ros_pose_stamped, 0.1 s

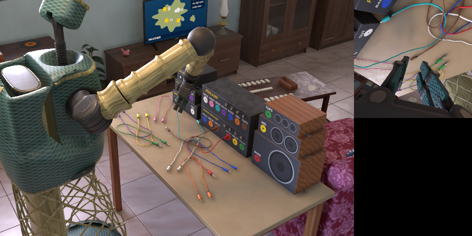R 671 29 163, -16 25 -96, -84 -54 0, 30. Base. Camera -526 -1670 1350, 49 70 -52, 83 -56 1
pose: {position: {x: 0.6708, y: 0.0285, z: 0.1630}, orientation: {x: -0.868, y: 0.475, z: 0.132, w: 0.070}}
gripper: {position: 0.0300}
base: {forward: 0.0000, left: 0.0000, turn_left: 0.000}

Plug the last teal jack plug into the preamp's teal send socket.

pose: {position: {x: 0.6786, y: 0.0145, z: 0.1538}, orientation: {x: -0.781, y: 0.603, z: 0.127, w: 0.099}}
